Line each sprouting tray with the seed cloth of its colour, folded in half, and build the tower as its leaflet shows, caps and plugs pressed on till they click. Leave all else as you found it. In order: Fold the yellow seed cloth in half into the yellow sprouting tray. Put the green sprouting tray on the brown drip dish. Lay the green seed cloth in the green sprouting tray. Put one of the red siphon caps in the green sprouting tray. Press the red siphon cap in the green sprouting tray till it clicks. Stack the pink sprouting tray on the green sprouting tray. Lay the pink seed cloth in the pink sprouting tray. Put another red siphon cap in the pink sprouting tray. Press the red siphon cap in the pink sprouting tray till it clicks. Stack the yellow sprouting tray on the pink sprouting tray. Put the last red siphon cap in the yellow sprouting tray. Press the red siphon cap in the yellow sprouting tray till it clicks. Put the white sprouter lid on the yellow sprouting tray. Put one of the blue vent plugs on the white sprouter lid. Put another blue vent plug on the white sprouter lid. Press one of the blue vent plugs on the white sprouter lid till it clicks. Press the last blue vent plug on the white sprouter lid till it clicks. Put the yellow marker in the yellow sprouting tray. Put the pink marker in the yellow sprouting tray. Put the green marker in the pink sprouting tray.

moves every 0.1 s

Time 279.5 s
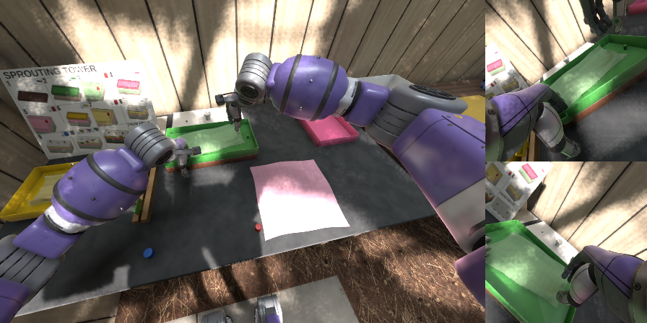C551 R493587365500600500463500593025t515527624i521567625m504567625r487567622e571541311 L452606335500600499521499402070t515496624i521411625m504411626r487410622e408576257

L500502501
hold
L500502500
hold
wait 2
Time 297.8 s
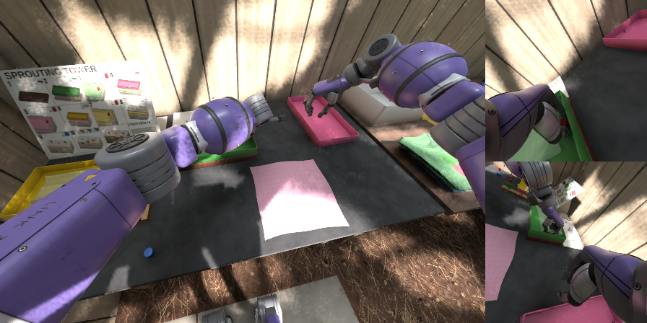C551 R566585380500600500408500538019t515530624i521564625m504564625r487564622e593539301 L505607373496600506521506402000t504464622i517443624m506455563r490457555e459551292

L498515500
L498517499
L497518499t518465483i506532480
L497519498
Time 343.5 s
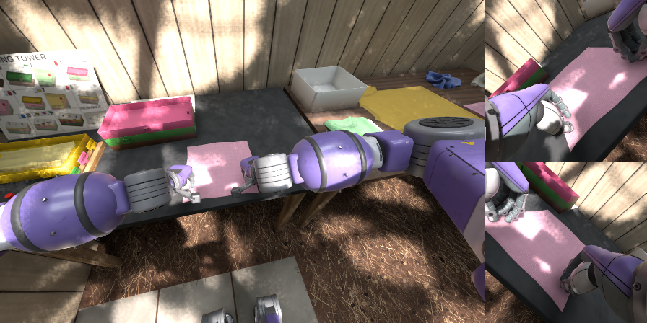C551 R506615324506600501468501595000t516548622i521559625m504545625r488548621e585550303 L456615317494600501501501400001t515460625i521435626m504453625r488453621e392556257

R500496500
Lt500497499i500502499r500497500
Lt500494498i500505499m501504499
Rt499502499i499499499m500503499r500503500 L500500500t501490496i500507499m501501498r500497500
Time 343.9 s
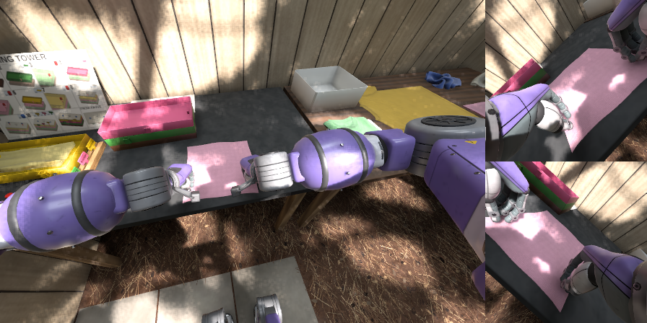C551 R506613324506600501468501595000t516548622i521559625m504545625r488548621e585550303 L456614317494600501501501400000t516456625i521436625m504452626r488452621e392555257

Rt499499501i500501500m500505500 Li500505499r500498500
Rt499491502i500504500m499511501r499509501 Lt500501499i500499500m500493499r500492501
Rt499479503i500510501m499519502r499514501 L500500499t498519501i500490500m499483501r500483501
R500500499t499472501i500513500m500519501r500523500 Lt498528502i500486501m500481501r500479500
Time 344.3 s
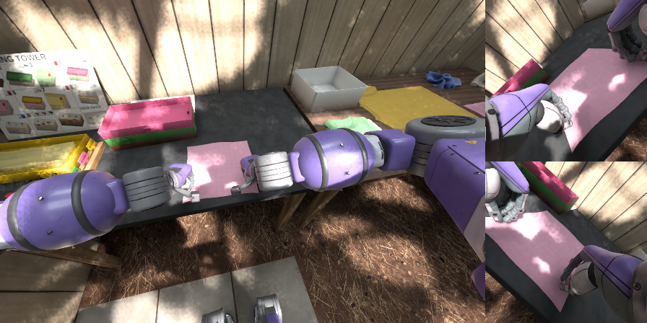C551 R506613324506600501468501595003t516541624i521563625m503556625r487557622e585550303 L456614317494600501501501400000t516455623i521438625m504445625r487443622e392555257

Ri500511500m501519500r500518500 L500500499t499525501m500480500r500486499
L500500499r500490499
Rr500504500 L500500499r500495500
R500500499501500500500i500501500 L500500499t500502500m500498500
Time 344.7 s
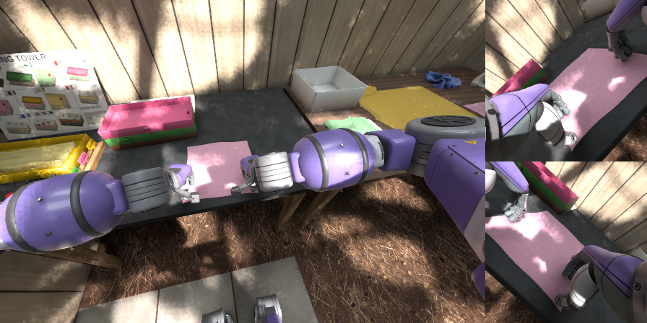C551 R506613324506600501468501595039t515520624i521574625m504574625r487574622e585550303 L456614316494600501501501400039t515480624i521426626m504426625r487426621e392555256

L500500499
L500499499
R500501499 L500499499
L500500499
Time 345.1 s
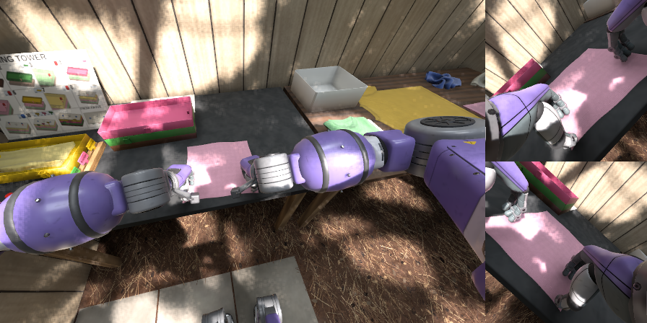C551 R506613323506600502468500595040t515519624i521574625m504575625r487575622e585550303 L456613316494600501501501400040t515481624i521426626m504425625r487425622e392555256

R500500499 L500500499
L500500499
L500500499
R501500499 L500500499
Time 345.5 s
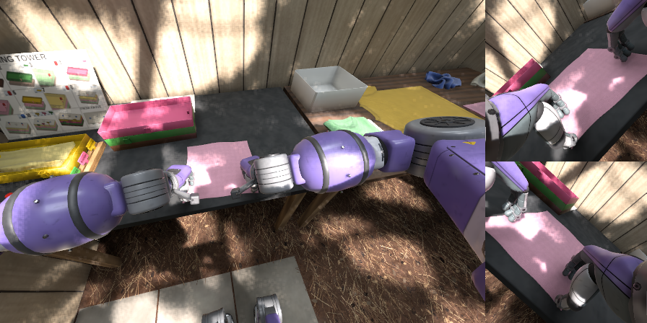C551 R506613323506600502468500595040t515519624i521574625m504575625r487575622e585550303 L456613315494600501501501400040t515481624i521426626m504425625r487425622e392555256

R501500499501500500500
R500502499 L500502499
R500504500 L500504500
L500503500
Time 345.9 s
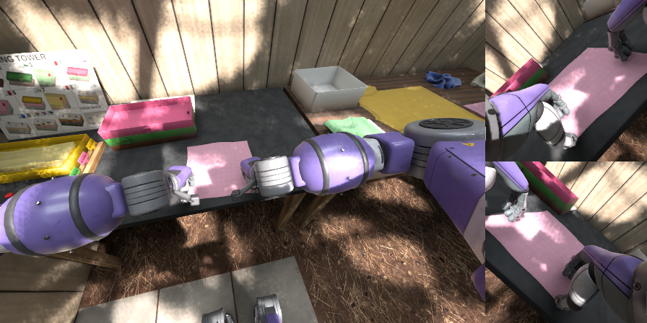C551 R506614323506600503468499595040t515519624i521574625m504575625r487575622e586551302 L456614315494600501501501400040t515481624i521426626m504425625r487425622e392556256

hold
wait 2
R500501500
R500502500 L500502500
R500503500 L500503500
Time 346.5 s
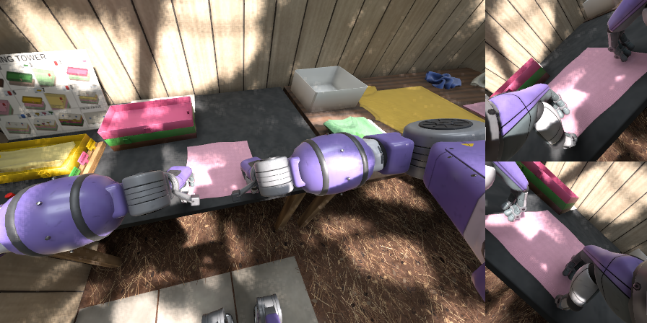C551 R506615323506600503468499595040t515519624i521574625m504575625r487575622e586551302 L456615315494600501501501400040t515481624i521426626m504425625r487425622e392556256

R500503500 L500503500
R500503500 L500503500
R500504500 L500503500
L499504500
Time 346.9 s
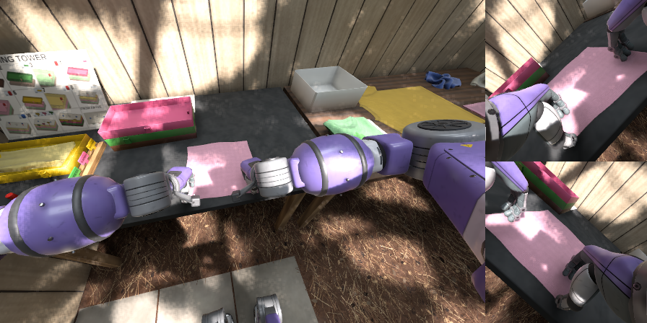C551 R506615323506600503468499595040t515519624i521574625m504575625r487575622e585551302 L456615315494600501501501400040t515481624i521426625m504425625r487425622e392556256

R500503500t500500501
L499503500
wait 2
Rt501504500i500497500m500497500r500496500 Lt500496500i500504500m500503500r500503500
R501503500500500500500t501505500i500496500m500495500r500495500 Lt500495500i500505500m500505500r500505500
Rt501506500i500496500r500495500 Lm500505500r500505500
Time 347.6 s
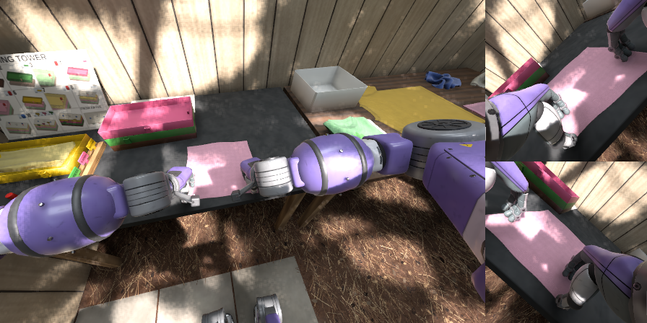C551 R506615323506600503468500595036t514521625i521572625m504572625r487572622e585551302 L456615315494600501501501400039t515481625i521426626m504428625r487428622e392556256

Ri500496500m500495500r500495500 Lt500494500i500507500m500505500r500505500
Rt500506500i500496500m500495500r500495500 Lt500494500m500505500r500505500
R500502502t500507499i500496500m500495500r500495500 Li500502499m500505500r500505500
Rt501508499i500496500m500495500r500495500 Lt500494500m500505500r500505500
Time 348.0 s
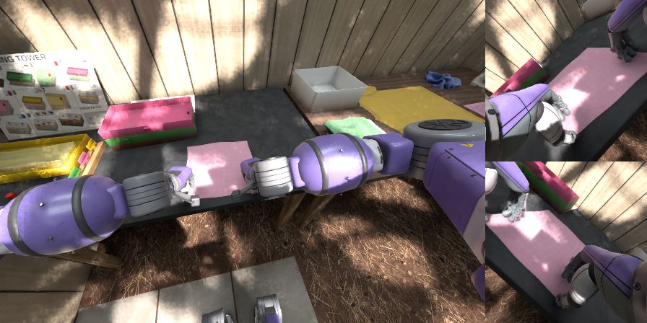C551 R506615323506600502468500595030t514522625i521567625m504566625r487566622e585551302 L456615316494600502501502400029t515475625i521428626m504434625r487434622e392556256

Ri500496500m500495500r500495500 L500503499t500494500m500505500r500505500
Rt501507500i500496500m500495500r500495500 Lm500505500r500505500
R500503501i500495500m500495500r500494500 L499503501t500494499m500505500r500505500
Rt500506500i500495500m500495500r500494500 Lt501492499i500499500m500505500r500505500
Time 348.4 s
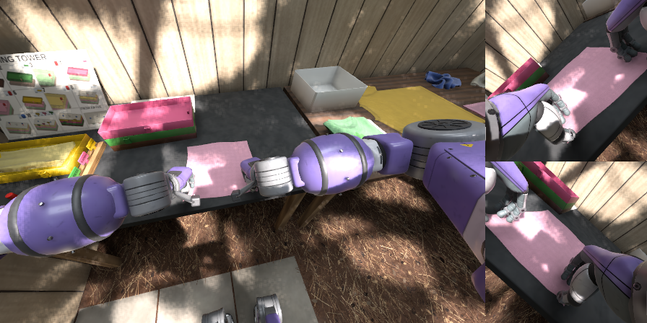C551 R506615323506600503468499595020t515527625i521563626m504560625r487560622e585551302 L456615315494600501501501400023t514473625i521429625m504440625r487440622e392556256

Rt500508499i500495500m500495500r500494500 Lm500505500r500505500
Rt501508499i500494500m500495500r500494500 L499502501m500505500r500505500
Rt501509499i500493500m500495500r500494500 Lt501492499m500505500r500505500
Rt501507500i500493500m500495500r500494500 Lt500492499m500505500r500505500
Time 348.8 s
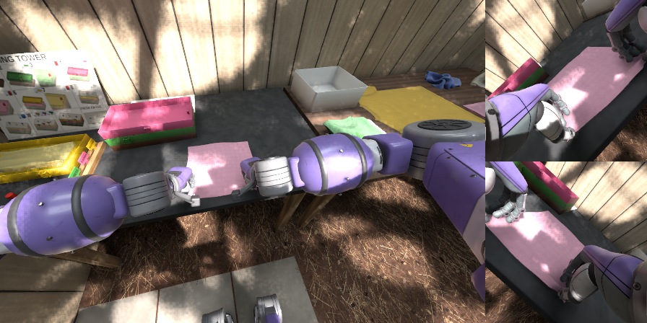C551 R506615323506600503468499595010t515532625i521559626m504555626r487553622e585551303 L456615315494600500501501400019t515470625i521428625m504445626r487445622e392556256

R501503499t500506500i500498499m500495500r500495500 Lm500505499r500506500
Rt500507500m500494500 L499503501t500492499m500506499r500506500
Rt500508499 Lt500492499m500505500
hold
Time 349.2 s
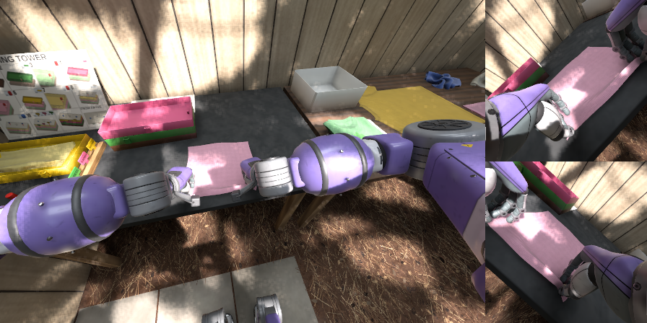C551 R506615323506600503468499595003t515536626i521559626m504549626r487548622e585551302 L456615315494600501501501400012t514467625i521428625m504452625r487452622e392556256

Rt501508498i500494499m500498499 L499502502t501491499
Rt501512496i499491498m500497498 Lt501491499
Rt502516494i499490497m501496497 Lt501492499
L499503501t501490499
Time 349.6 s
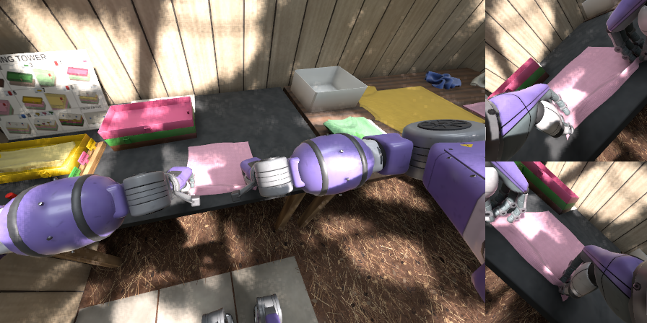C551 R506615323506600503468499595000t515539625i521555626m504548625r487547622e585551302 L456615315494600501501501400007t515463626i521428625m504454626r487453622e392556256

Lt500491499
Rt501514495m500496498 Lr500498500
Lt501490497i500503500m500502499r500493500
Lt501484495i500507499m500503498r500495500
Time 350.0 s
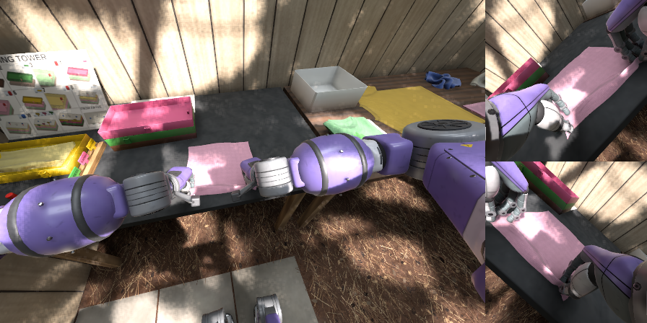C551 R506615323506600503468499595000t515539625i521555625m504548625r487547622e585551302 L456615315494600501501501400006t514461626i521428625m504453626r487452622e392556256

R501503501 L499503502t502482494i500508499m500504498
hold
hold
hold
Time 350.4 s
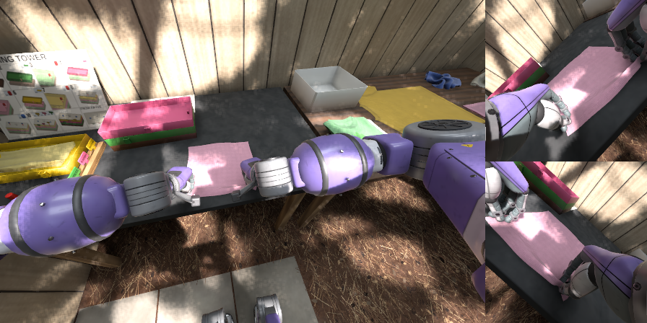C551 R506615323506600503468499595000t515539625i521555625m504547625r487547622e586551302 L456615315494600501501501400000t517448622i521434624m504455625r487448622e392556256

Lt499497499
L500500500
L500497500
L500495500
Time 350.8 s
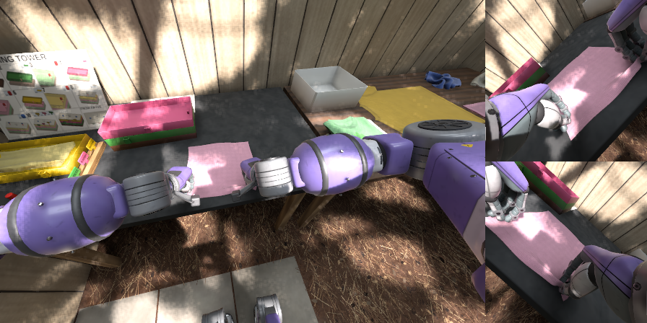C551 R506615323506600503468499595000t515539625i521555625m504547625r487547622e586551302 L456615315494600501501501400000t517446622i521434625m504456624r487448622e392556256

L500496500
hold
hold
L500500501t499503500i499500500m500496500
Lt499506501i500498500m500495500
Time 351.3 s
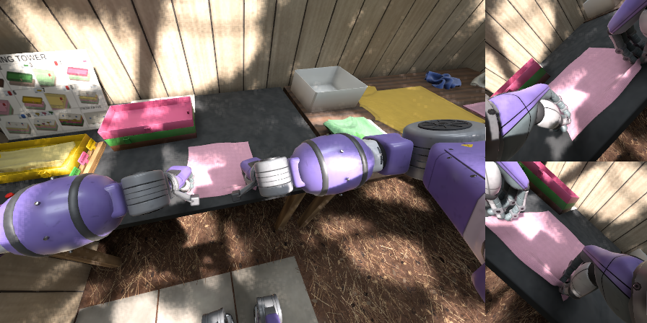C551 R506615323506600503468499595000t515539625i521555625m504547625r487547622e586551302 L456614315494600501501501400000t516446622i521434625m504456624r487448622e392556256

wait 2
L500500501
hold
Lt498507503i500499501m500497502r500501500
Li500502501
